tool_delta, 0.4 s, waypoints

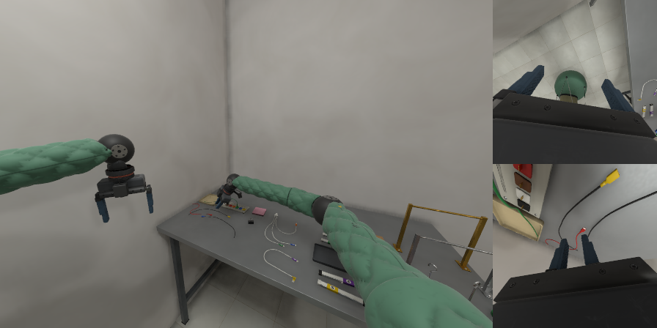R -177 521 916, -52 83 19, 24 36 -90, 26. L -375 297 467, 0 100 0, 90 0 43, 110. Camera 592, 0 27 96, 100 0 0

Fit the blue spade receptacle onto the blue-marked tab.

R453510537493451548500 L500500501500500500500
